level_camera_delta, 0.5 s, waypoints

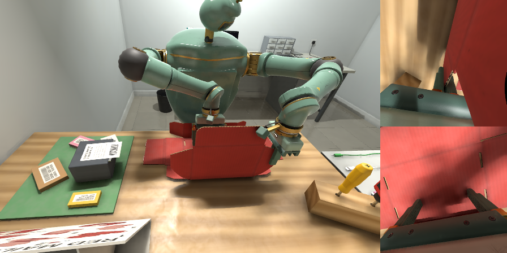R 102 481 548, 2 97 -24, -100 0 -10, 110. L 292 407 390, 2 100 -1, -9 1 100, 3. Base. Camera 498, 3 59 81, 100 -5 0

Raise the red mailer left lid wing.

R500510498500501500500 L496448536500500500497 B500500500
